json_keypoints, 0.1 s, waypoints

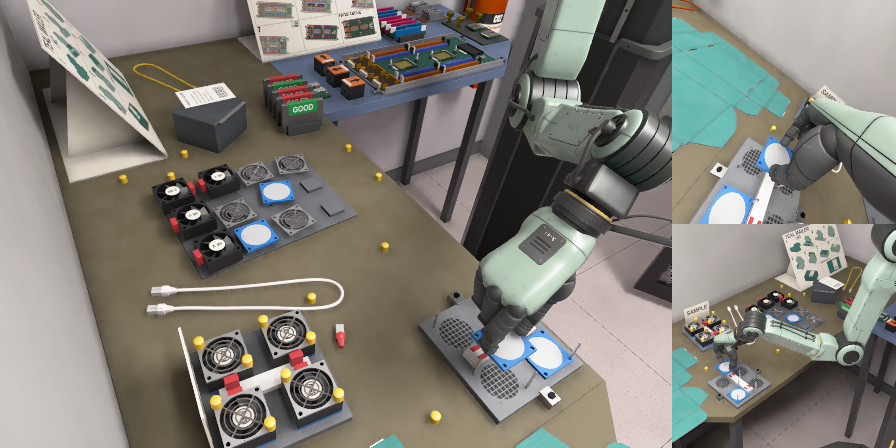R 492 287 99, 0 2 -100, 99 -13 0, 22, tips 20 28 148, 20 84 150, 8 54 76, -14 52 67. Base. Camera 889 398 594, -48 -55 -69, -79 61 5
{"arm": {"points": [491.9, 284.0, 218.5, 471.2, 289.5, 98.6, 512.9, 283.8, 98.5], "thumb": [19.6, 27.6, 148.4], "index": [20.3, 84.1, 149.8], "middle": [8.4, 53.7, 75.5], "ring": [-14.2, 51.9, 67.2]}, "base": [0.0, 0.0, 0.000]}

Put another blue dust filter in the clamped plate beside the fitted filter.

{"arm": {"points": [493.4, 304.2, 201.9, 480.2, 309.5, 82.0, 506.8, 306.1, 81.9], "thumb": [20.6, 39.7, 146.0], "index": [21.2, 72.0, 147.3], "middle": [8.4, 53.8, 76.3], "ring": [-14.2, 52.0, 67.2]}}
